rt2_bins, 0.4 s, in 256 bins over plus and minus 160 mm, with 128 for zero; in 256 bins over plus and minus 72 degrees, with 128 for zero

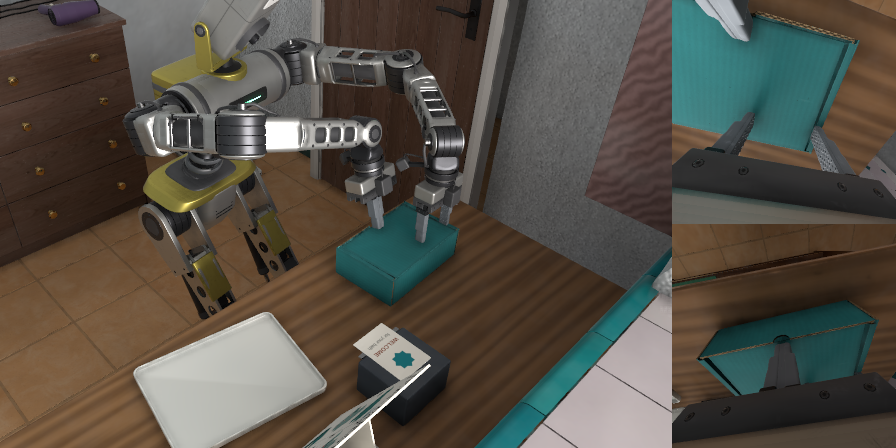R 456 27 81, 27 -2 -96, 7 100 0, 0. L 559 86 84, 2 -3 -100, 7 100 -3, 79. Base. Camera 1043 -919 928, -47 64 -61, 79 61 3

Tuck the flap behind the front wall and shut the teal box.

0 127 121 142 128 128 128 255 128 128 142 128 128 128 71 128 128 128
